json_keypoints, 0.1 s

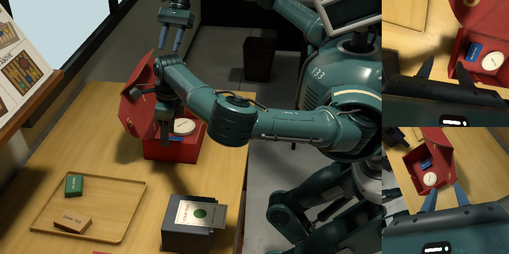R 573 -189 1020, 16 59 -79, 96 -29 -3, 42. L 500 148 918, 7 0 -100, 1 -100 0, 54. Base. Camera 220 1124 1644, 18 -80 -57, -98 -20 -3
{"right": {"points": [553.9, -260.0, 1114.7, 543.1, -179.8, 1020.8, 602.5, -198.0, 1018.9]}, "left": {"points": [491.6, 147.6, 1037.5, 500.7, 110.9, 917.8, 500.0, 184.6, 917.8]}, "base": [0.0, 0.0, 0.000]}

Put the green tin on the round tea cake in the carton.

{"right": {"points": [553.8, -259.9, 1114.6, 543.0, -179.8, 1020.6, 602.4, -198.0, 1018.8]}, "left": {"points": [481.6, 198.8, 1035.9, 494.8, 149.2, 916.1, 492.1, 250.9, 916.9]}, "base": [-0.1, -0.2, 0.000]}
